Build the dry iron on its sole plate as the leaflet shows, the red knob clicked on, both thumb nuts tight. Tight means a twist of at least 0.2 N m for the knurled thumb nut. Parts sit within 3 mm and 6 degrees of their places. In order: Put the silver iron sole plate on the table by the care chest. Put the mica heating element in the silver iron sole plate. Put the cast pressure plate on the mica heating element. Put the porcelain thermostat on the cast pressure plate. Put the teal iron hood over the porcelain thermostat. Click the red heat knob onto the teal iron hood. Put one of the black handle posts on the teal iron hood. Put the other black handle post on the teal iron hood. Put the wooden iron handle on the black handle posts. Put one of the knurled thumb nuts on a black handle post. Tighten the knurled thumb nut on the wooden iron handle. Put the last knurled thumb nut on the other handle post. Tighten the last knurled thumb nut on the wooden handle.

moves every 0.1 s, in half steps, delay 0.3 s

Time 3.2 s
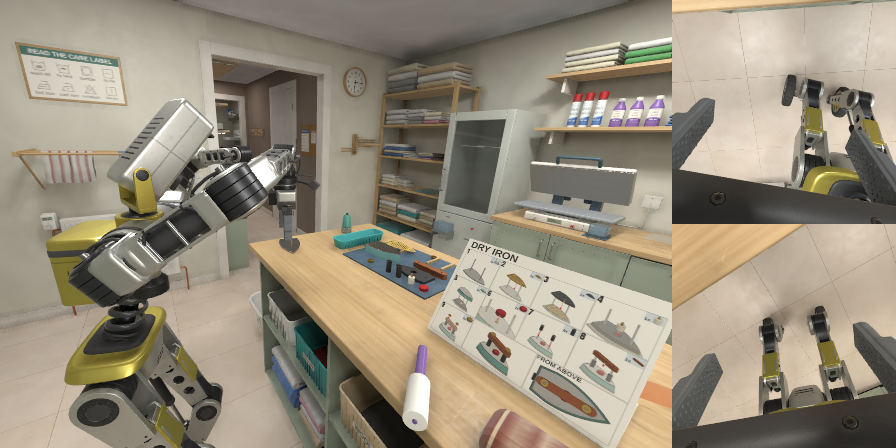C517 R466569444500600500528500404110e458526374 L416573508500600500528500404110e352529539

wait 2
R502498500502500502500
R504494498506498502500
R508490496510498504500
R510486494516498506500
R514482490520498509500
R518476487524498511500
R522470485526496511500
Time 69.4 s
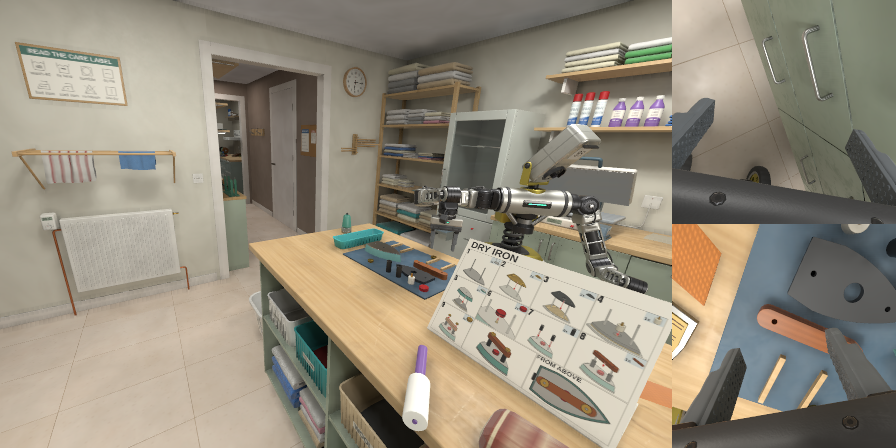C517 R611602508499600500406500534067e607564579 L765673472465591477407464498110e813633550

R605488471500558498500e516492444
R611494469500550498500e520492437
R613498469500544500500e524490435
R611500469500542500500
R603500471500538498500
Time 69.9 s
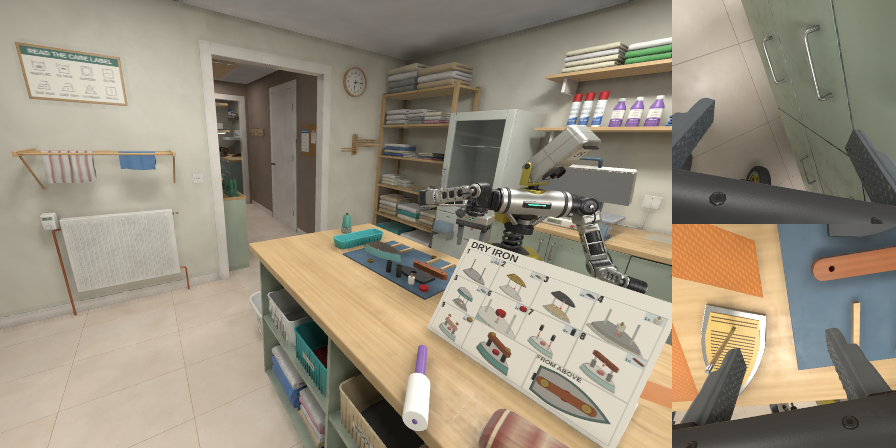C517 R635597502500600500438500578067e609563568 L764673472465591477407464498110e814634550

R591502475500534498500
R560514484498522500500
R532526493498512500500
R510526498
R502518498
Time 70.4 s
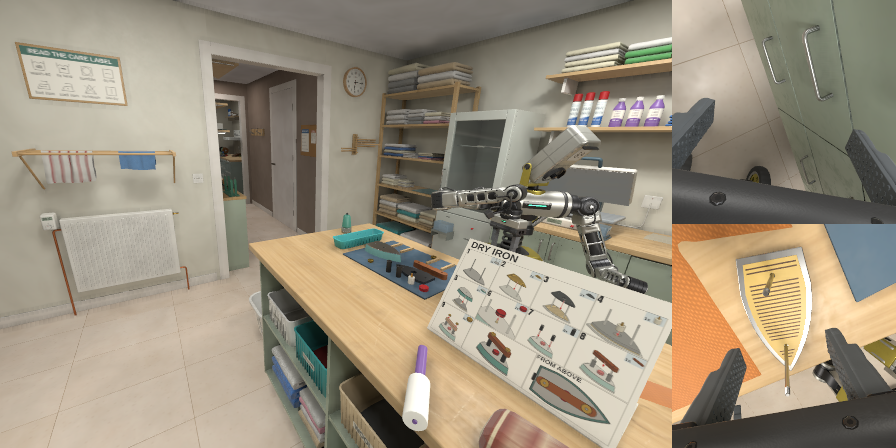C517 R662597495500600500468499595067e617561550 L765673472465591477407464498110e814634550

hold
hold
hold
R484498506500492500529
R462494511500482500500
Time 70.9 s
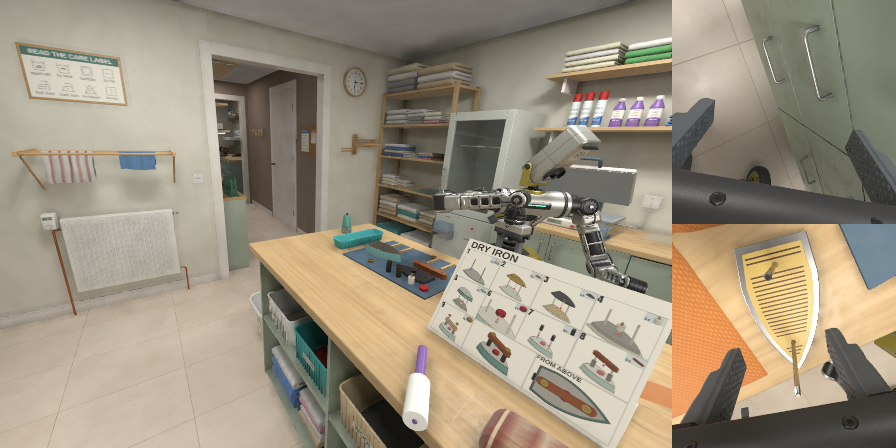C517 R664601494500600500471500596067e619563548 L765673472465591477407464498110e814634550

R431488518500468500500
R409484523502454500500
R397488529502444500500
R395494529500440500500
R401502527500438500500e478496563
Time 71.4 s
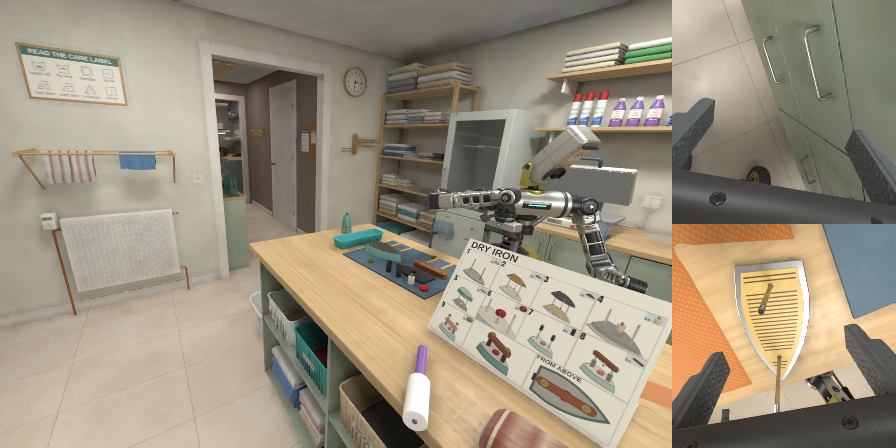C517 R654600497500600500454500589096e616563553 L765673472465591477407464498110e814634550

R409512523500436500500e482500556
R419520522500436500500
R425528520500436500500
R431530518500434502500
R433532518500434502500
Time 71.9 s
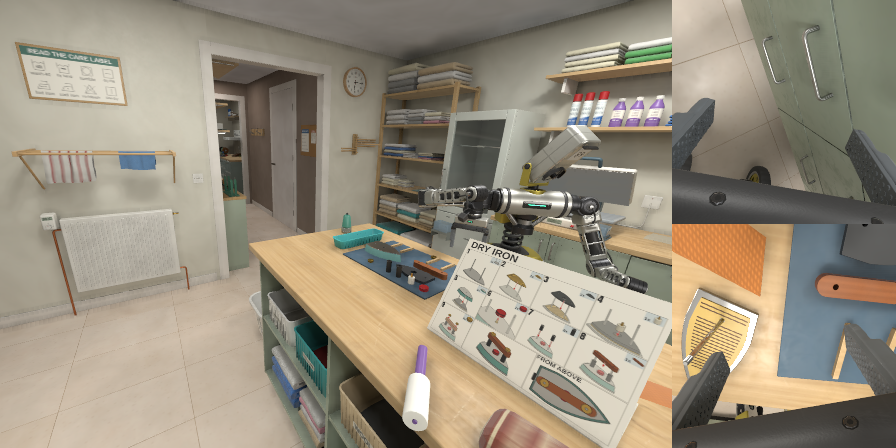C517 R628600504501600500414500551096e609564569 L765673472465591477407464498110e814634550

R431534518500436500500
R431534520500436500500
R433532520500436500500
R433532518500436502500
R434538516500438502500
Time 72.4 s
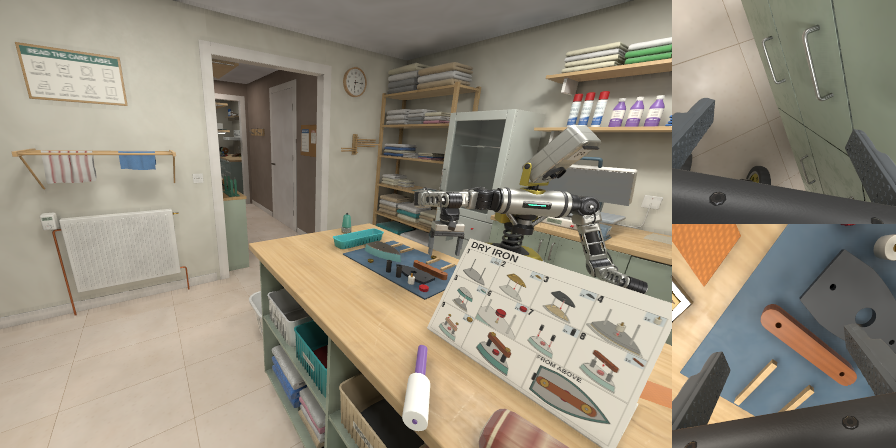C517 R609609509501600500400501495096e607566579 L765673472465591477407464498110e814634550

R438544516500446500500
R450552515500464500500
R462556511500482500500
R474550507
R484538504
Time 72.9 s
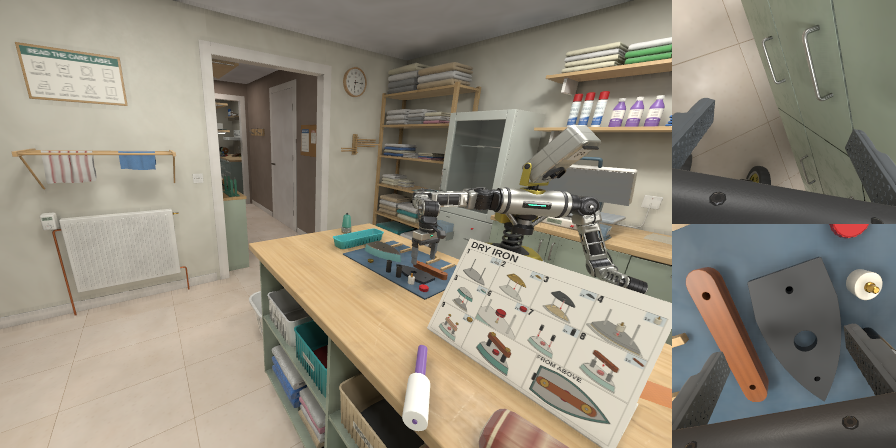C517 R592619513501600501416501445096e606567583 L764673472465591477407464498110e814634550

R492522502
hold
hold
hold
hold
